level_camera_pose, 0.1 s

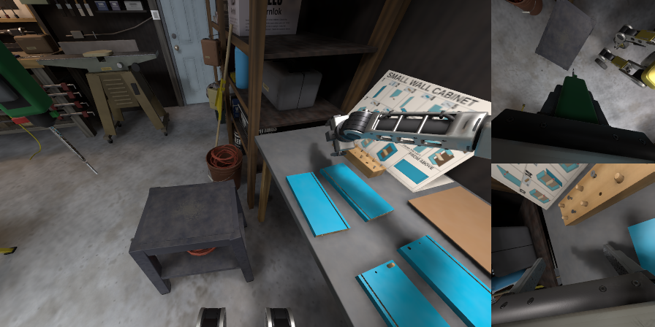R 337 378 528, 16 71 69, 15 67 -73, 110. L -326 79 238, -1 100 1, 43 1 -90, 42. Base. Head 0 44. Camera 463, 0 70 72, 100 0 0
R584595382516571569515567427110 L418520309499600501543501410042 B500500500 E500500

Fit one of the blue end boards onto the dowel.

R592597378530582550479556420110 L418520309499600501543501410032
